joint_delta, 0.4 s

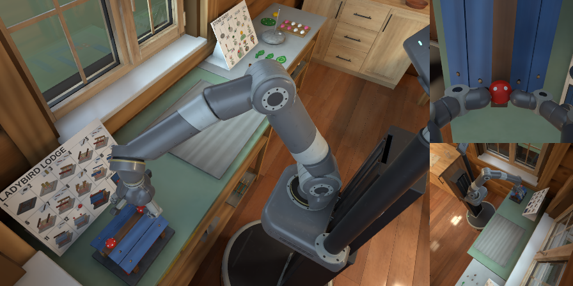R joints -26 29 15 97 -28 62 29, 515 341 168, 5 0 -100, 100 0 5, 22, tips 0 -25 156, 30 96 176, 0 21 159, -30 95 176. Torso joints 730. Base. Camera 104 614 1025, 31 -58 -75, -85 -52 4

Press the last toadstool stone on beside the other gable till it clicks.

R501499500497500511492485t500500500i500499500m500499500r500500500 B500500500
